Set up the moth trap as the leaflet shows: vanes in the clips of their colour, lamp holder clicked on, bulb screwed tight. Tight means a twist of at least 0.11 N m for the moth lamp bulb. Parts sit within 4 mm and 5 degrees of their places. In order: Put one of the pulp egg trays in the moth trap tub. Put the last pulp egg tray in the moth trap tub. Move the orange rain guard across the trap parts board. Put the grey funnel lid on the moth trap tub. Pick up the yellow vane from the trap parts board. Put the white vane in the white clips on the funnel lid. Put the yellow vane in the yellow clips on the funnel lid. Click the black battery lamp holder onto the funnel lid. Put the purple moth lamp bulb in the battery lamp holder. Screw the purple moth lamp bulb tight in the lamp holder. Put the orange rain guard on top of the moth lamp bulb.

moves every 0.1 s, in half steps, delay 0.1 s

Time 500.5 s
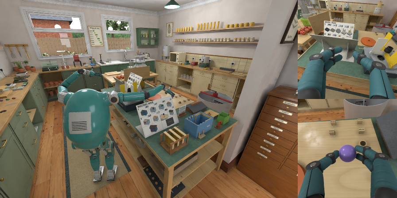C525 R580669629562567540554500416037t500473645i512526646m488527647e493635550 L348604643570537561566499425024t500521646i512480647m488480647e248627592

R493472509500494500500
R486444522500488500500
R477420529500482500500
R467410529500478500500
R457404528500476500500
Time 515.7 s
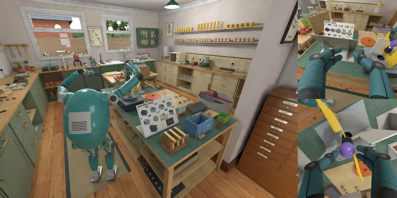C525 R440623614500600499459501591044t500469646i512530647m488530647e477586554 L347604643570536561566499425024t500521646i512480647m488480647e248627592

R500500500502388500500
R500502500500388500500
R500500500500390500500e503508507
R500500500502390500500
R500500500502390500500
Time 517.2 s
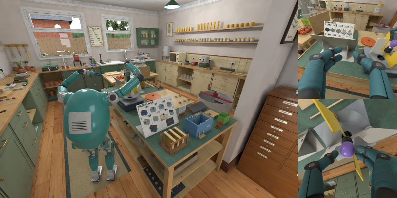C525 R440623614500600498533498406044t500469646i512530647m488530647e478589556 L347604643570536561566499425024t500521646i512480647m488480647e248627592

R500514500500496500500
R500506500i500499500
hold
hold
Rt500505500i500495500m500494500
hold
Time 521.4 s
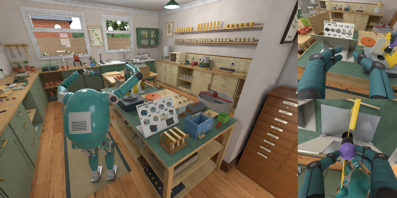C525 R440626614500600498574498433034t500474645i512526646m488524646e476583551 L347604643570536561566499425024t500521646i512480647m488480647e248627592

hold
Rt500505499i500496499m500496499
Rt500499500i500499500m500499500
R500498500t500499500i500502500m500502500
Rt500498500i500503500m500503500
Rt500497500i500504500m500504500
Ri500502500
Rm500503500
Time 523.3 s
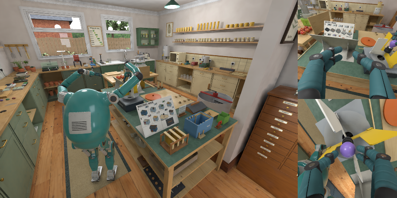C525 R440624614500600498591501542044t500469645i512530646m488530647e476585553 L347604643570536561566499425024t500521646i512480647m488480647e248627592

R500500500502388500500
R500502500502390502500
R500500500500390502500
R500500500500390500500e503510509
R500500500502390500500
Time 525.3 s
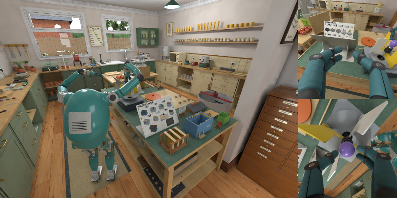C525 R440624614500600498488498401044t500469645i512530646m488530647e478590556 L347604643570536561566499425024t500521646i512480647m488480647e248627592

R502506500500414500500t500502500i500498500m500498500
R500516500500458500500t500506499i500496499m500495499
R500518500t500502500i500499500m500498500
R500510500t500499500m500501500
hold
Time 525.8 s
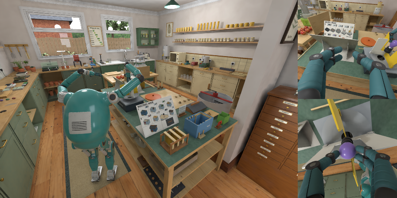C525 R440626614501600498537497407038t500472645i512528646m488527646e479591556 L347604643570536561566499425024t500521646i512480647m488480647e248627592

hold
hold
Rt500504500i500496500m500495500
hold
Rt500504500i500495500m500495500
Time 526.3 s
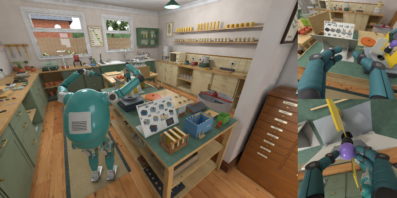C525 R440626614501600498537497407037t500472645i512527647m488526646e479591556 L347604643570536561566499425024t500521646i512480647m488480647e248627592

Rt500501500i500499500m500499500
Rt500505498i500496499m500498499
Rt500509497i500494498m500495498
R500500500500510500500t500510497i500493498m500494498
R500500500500550500500i500492498m500493499
R500500500500590500500m500494499
R500500500500608500500
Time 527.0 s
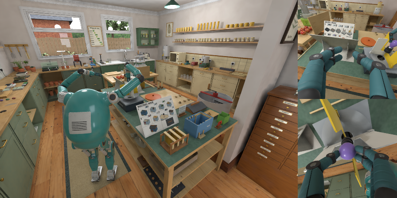C525 R440626614501600498512498401034t500474645i512526646m488524646e479591556 L347604643570536561566499425024t500521646i512480647m488480647e248627592

R500500500500610498500
R500500500498612498500
R498500500498610498500
R500500500500610498500
R500500500500610498500
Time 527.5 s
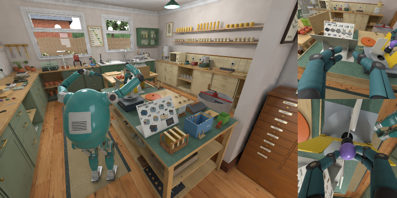C525 R440627614501600498421500438034t500474645i512526646m488524646e479590556 L347604643570536561566499425024t500521646i512480647m488480647e248627592

R500500500500612500500e500500500
R500500500500612500500
R500500500500612498500
R500500500498610498500
R500500500498612500500
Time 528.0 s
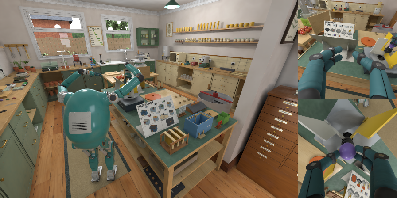C525 R440627614502600498407502537034t500474645i512526646m488524646e478589555 L347604643570536561566499425024t500521646i512480647m488480647e248627592

R500500500500612500500
R500500498500612498500e500500500
R500500498498610498500
R500500500498610500500
R500498500498612500500
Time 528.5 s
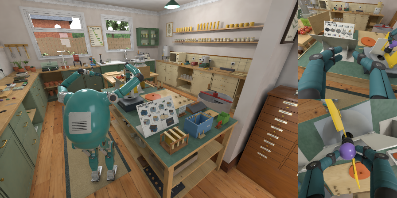C525 R440627614501600497475503597034t500474645i512526646m488524646e478588555 L347604643570536561566499425024t500521646i512480647m488480647e248627592

R500498500500612498500
R500500500500610498500
R500500500498610500500e500500500
R500500500498612500500
R500500500500612498500
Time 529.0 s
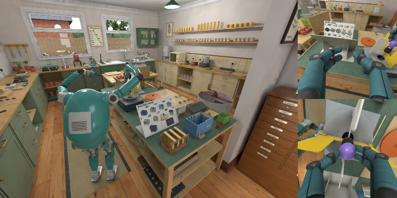C525 R440627614500600497578502563034t500474645i512526646m488524646e477587554 L347604643570536561566499425024t500521646i512480647m488480647e248627592

R500498500500612498500
R500500500500612500500
R500500500500610500500
R500500500500610500500
R500498500500600500500
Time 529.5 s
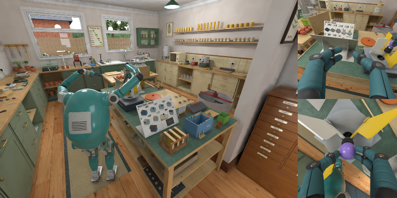C525 R440627614500600498593499465034t500474645i512526646m488524646e477585552 L347604643570536561566499425024t500521646i512480647m488480647e248627592

R500498500500560500500
R500500500500520500500
hold
hold
Rt500506499i500494499m500496499
R500498500t500502500i500498500m500499500e501504504
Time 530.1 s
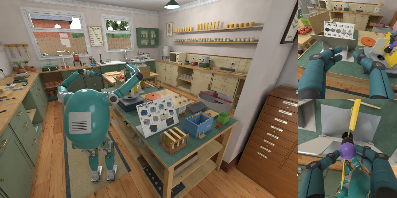C525 R440627614500600498574499433034t500474645i512526646m488524646e476584552 L347604643570536561566499425024t500521646i512480647m488480647e248627592

Rt500499500i500501500m500501500e501504504
R500498500t500498500i500502500m500502500
Rt500497500i500504500m500504500
hold
Ri500502500m500504500
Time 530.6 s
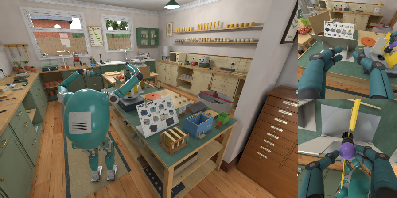C525 R440627614500600498574499433041t500470645i512530647m488528647e477585552 L347604643570536561566499425024t500521646i512480647m488480647e248627592

Rt500499500
R500498500t500499500
R500490500
R500482500500490500500
R500488500500450500500
R500496500500410500500
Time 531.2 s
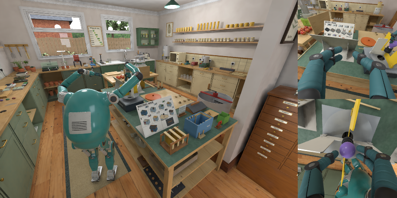C525 R440624614500600498579499439044t500469645i512530647m488530647e476584552 L347604643570536561566499425024t500521646i512480647m488480647e248627592

R500500500500392500500
R500500500502390500500
R500500500502388500500t500499500
R500500500502390500500
R500500500502390500500
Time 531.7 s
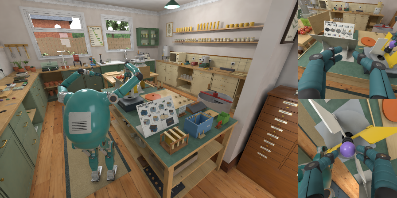C525 R440624614501600498594500534044t500469645i512530647m488530647e477585553 L347604643570536561566499425024t500521646i512480647m488480647e248627592

R500500500500390500500
R500500500500390500500
R500502500502390500500
R500500500502388500500
R500500500500388500500
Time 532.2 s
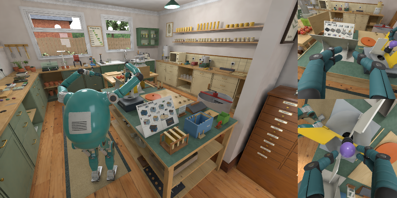C525 R440624614500600499518501598045t500468645i512530647m488530647e478587554 L347604643570536561566499425024t500521646i512480647m488480647e248627592

R500500500500390500500e505512507
R500500500502390502500
R502500500502390502500
R500500500502388500500
R498500500502388500500
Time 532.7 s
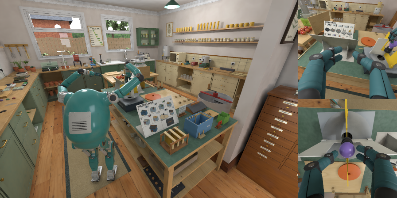C525 R440624614500600499424500566045t500468645i512530647m488530647e479589555 L347604643570536561566499425024t500521646i512480647m488480647e248627592

R498500500500390500500
R500500500500390500500
R500500500502388500500
R500500500502388500500
R500500500502388500500
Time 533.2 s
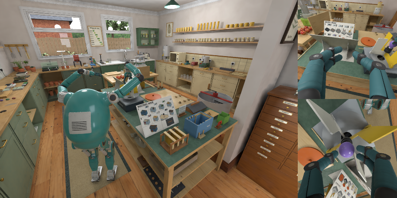C525 R440624614499600498405499468045t500468645i512530647m488530647e478589556 L347604643570536561566499425024t500521646i512480647m488480647e248627592

R500500500502390500500
R500500500502390500500
R500500500502390500500
R500500500502390500500
R500500500500388500500
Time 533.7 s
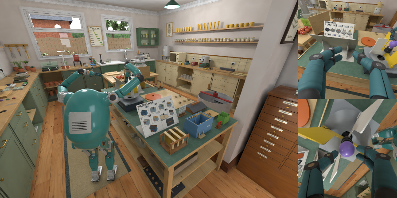C525 R440624614500600498480498402045t500468645i512530647m488530647e479590556 L347604643570536561566499425024t500521646i512480647m488480647e248627592

R500504500500398500500t500501500i500499500m500499500
R500512500502440500500t500504499i500497499m500497499
R500518500502480500500t500501500i500499500m500499500
R500514500t500504500i500497500m500497500
Rt500499501i500500501m500500501
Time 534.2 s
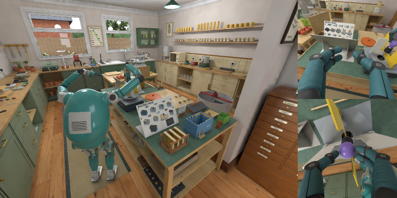C525 R440626614500600498537498407041t500470645i512528646m488529646e479591556 L347604643570536561566499425024t500521646i512480647m488480647e248627592

R500500500i500501500
Rm500501500
Rt500502500i500498500m500498500
Rt500506500i500495500m500494500
hold
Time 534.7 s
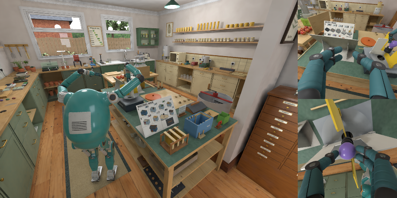C525 R440627614500600498537498407040t500471646i512528647m488528647e479591556 L347604643570536561566499425024t500521646i512480647m488480647e248627592

Rt500501500i500499500m500495500
R500504500t500506498i500496499m500496499
R500510500t500514495i500491497m500491497
R500514500t500520493i500486496m500487496
R502514500i500486496m500486495
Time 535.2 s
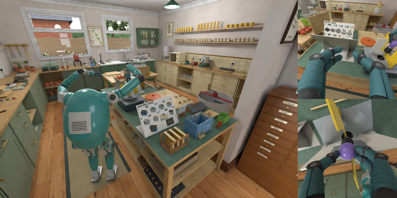C525 R440628614500600498537498407034t500474645i512526646m488525647e479591556 L347604643570536561566499425024t500521646i512480647m488480647e248627592

R502514500m500486496
hold
R502514500
R502514500498526500500
R502514500498564500500
R502514500498586500500
R502514500498592500500
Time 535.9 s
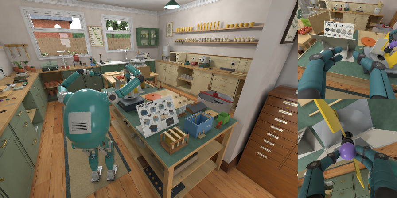C525 R440628614500600499516499401033t500475645i512526646m488524646e480591556 L347604643570536561566499425024t500521646i512480647m488480647e248627592

R502514500496592499500
R500514498496592499500
R500512498498592500500
R500514498498592500500
R500514498498592500500
